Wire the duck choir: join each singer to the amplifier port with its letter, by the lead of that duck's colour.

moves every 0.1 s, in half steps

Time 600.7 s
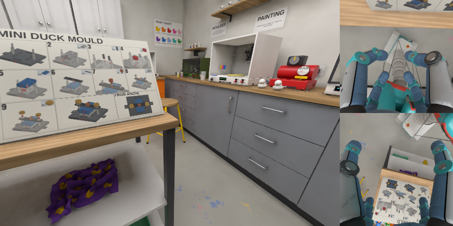C521 R523440295500600499400500498126t500427623i572500623m500572623r428500623e585407257 L436473309500600500525500597040t500527623i527500623m500473623r473500623e386421256

B538531524
B532532517
B526533510
B519534502
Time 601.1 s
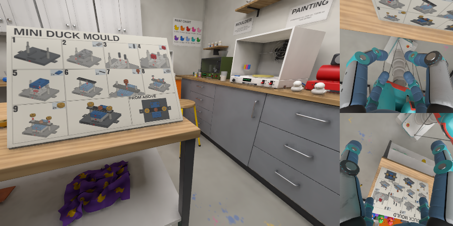C520 R520434295500600499400500499126t500427623i572500623m500572623r428500623e581400257 L433467310500600500527500596040t500527623i527500623m500473623r473500623e383414257

L502496496 B512535495
B506535487
B501536485
B498536495
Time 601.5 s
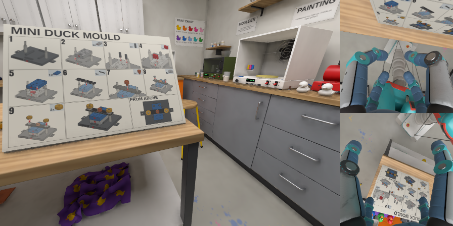C521 R529437287500600499400500500126t500427623i572500623m500572623r428500623e589403252 L442470304500600500528500596040t500527623i527500623m500473623r473500623e391417251

B496535522
L498496496 B496535549
L494498496 B497536564
R496498502 B498538565
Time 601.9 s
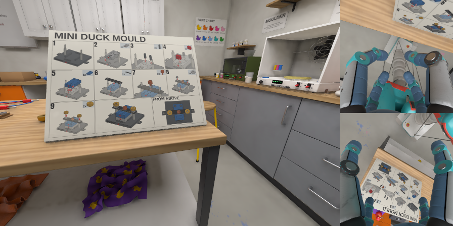C520 R519438293500600499400500496126t500427623i572500623m500572623r428500623e583405258 L432471305500600500523500597040t500527623i527500623m500473623r473500623e385419255

B499540557
B499542547
B498544538
B498546526
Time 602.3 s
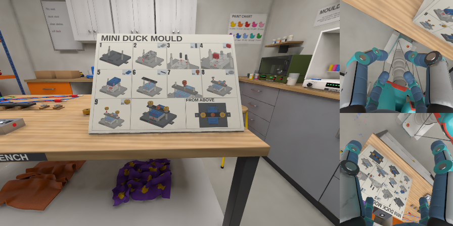C520 R522437294500600499400500498126t500427623i572500623m500572623r428500623e584404258 L435470308500600500526500597040t500527623i527500623m500473623r473500623e386418256

B497548519
B497549502
L502498500
hold
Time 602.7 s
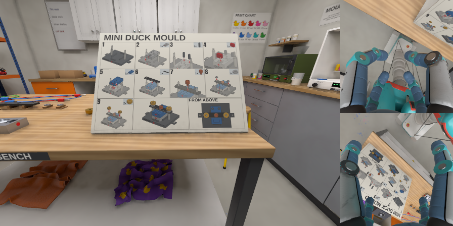C521 R525439291500600499400500500126t500427623i572500623m500572623r428500623e585406256 L438472307500600500528500596040t500527623i527500623m500473623r473500623e387420255

hold
R498498496
hold
hold
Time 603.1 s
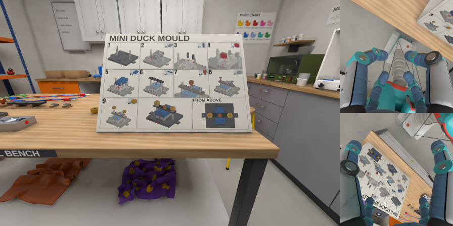C520 R523437293500600499400500499126t500427623i572500623m500572623r428500623e584404257 L436470308500600500527500596040t500527623i527500623m500473623r473500623e386418256

hold
hold
hold
B500500500 E499500
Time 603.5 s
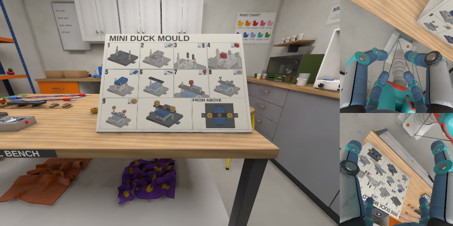C520 R523437293500600499400500500126t500427623i572500623m500572623r428500623e584404257 L436470308500600500527500596040t500527623i527500623m500473623r473500623e386418256

E487500
L498496496 E462500
E428500
R500498500 E395500
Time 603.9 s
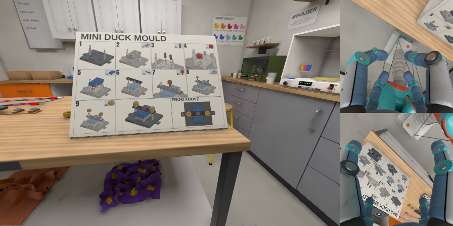C521 R517438294500600499401500487126t500427623i572500623m500572623r428500623e581404266 L428471298500600500515500599040t500527623i527500623m500473623r473500623e384418241

L500498498 E371500
E360500
E364500
E381500
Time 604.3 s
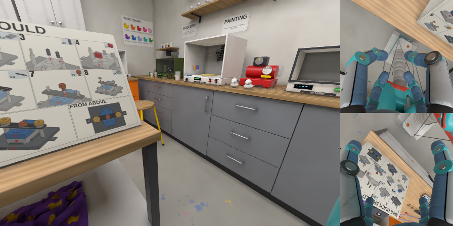C520 R478439293500600499424500435126t500427623i572500623m500572623r428500623e547406304 L401472248500600500459500591040t500527623i527500623m500473623r473500623e396419176

E411500
E448500
hold
L502496499
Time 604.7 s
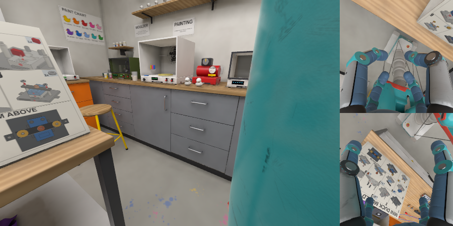C520 R458440279500600499446500416126t500427623i572500623m500572623r428500623e520406311 L398472214500600500434500575040t500527623i527500623m500473623r473500623e415420143

R504496500 L502496502
hold
hold
hold
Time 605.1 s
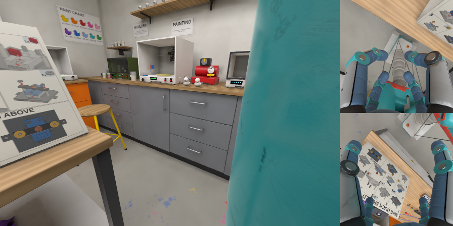C520 R457439280500600499447500415126t500427623i572500623m500572623r428500623e519406312 L397472215500600500433500574040t500527623i527500623m500473623r473500623e414420144

E502500
E519500
E548500
E582500
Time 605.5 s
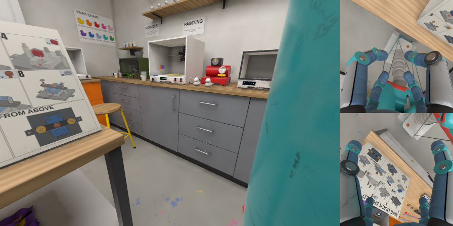C520 R462439281500600499441500419126t500427623i572500623m500572623r428500623e526406309 L398472220500600500438500579040t500527623i527500623m500473623r473500623e410420149

E613500
E633500
E640500
R501498498 L501498498 E632500
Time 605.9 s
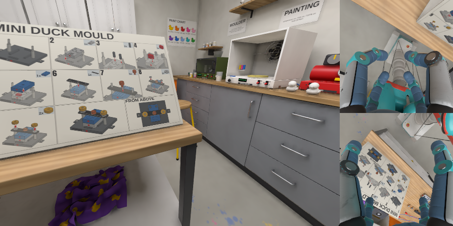C520 R496434297500600499409500459126t500427623i572500623m500572623r428500623e566401288 L410467276500600500486500599040t500527623i527500623m500473623r473500623e385415208

E611500
E578500
hold
hold
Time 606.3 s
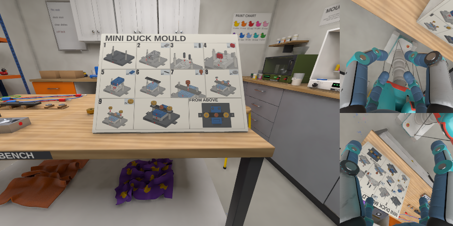C520 R522437293500600499400500497126t500427623i572500623m500572623r428500623e583404260 L434470307500600500525500597040t500527623i527500623m500473623r473500623e385418254

hold
hold
hold
hold
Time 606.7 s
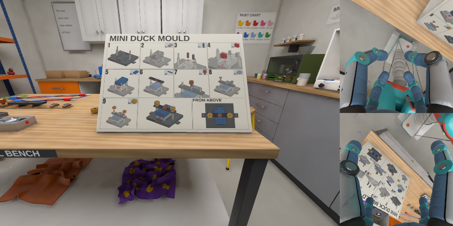C520 R523437293500600499400500499126t500427623i572500623m500572623r428500623e584404258 L436470308500600500527500596040t500527623i527500623m500473623r473500623e386418256

hold
R520522524t500507500i493500500m500493500r507500500 L502506512t500508500i508500500m500492500r492500500
R540548550t500512500i488500500m500488500r512500500 L502514528
R552562566t500511500i489500500m500489500r511500500 L504520540
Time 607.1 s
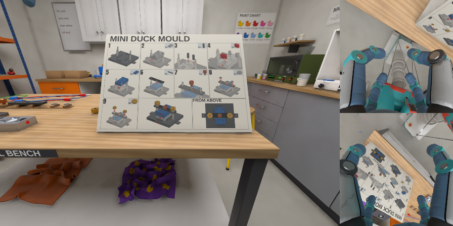C520 R529444300500600499400500499114t500436624i564500624m500564624r436500624e587407261 L436472312500600500527500596052t500533623i533500623m500467623r467500623e387419258

R552562566t500509499i490500499m500490499r510500499e532530524 L504520542i503500500
R550560562t500506500i490500500m500490500r510500500e528528522 L502524544
R550560560t500505500i489500500m500489500r511500500 L502526546
R552560564t500505500i488500500m500488500r512500500 L504526550
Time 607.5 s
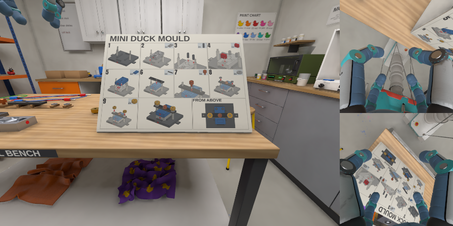C520 R540458314499600499400499499094t500444623i552500623m500552623r448500623e594413266 L437478323500600500527500596056t500534623i535500623m500465623r465500623e391421265

R552562566t500506500i489500500m500489500r511500500 L504526552
R550560564t500508500i489500500m500489500r511500500 L502526552
R552560562t500508500i488500500m500488500r512500500e512532526 L502526548
R550558560498506502500t500509500i495500500m500495500r505500500 L504522542506506496500
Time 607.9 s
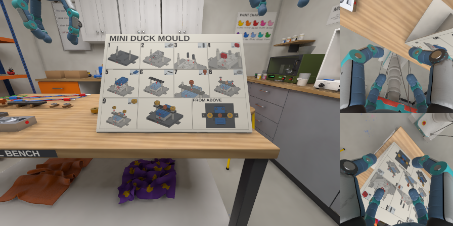C520 R551472328499600499400499500073t500453623i539500623m500539623r461500623e598421272 L438484334500600500527500596056t500535623i535500623m500465623r465500623e396425273

R548552558496514506500t500508500i495500500m500495500r505500500 L502520536512512490500
R538528546490536514500t500511500i497500500m500497500r503500500 L500516528516514488500
R530504534484558524500t500508499i485500497m500485497r515500497 L500512524518516486500
R522492522480568528500t500502500i498500500m500498500r502500500e510520508 L500508516520522482500
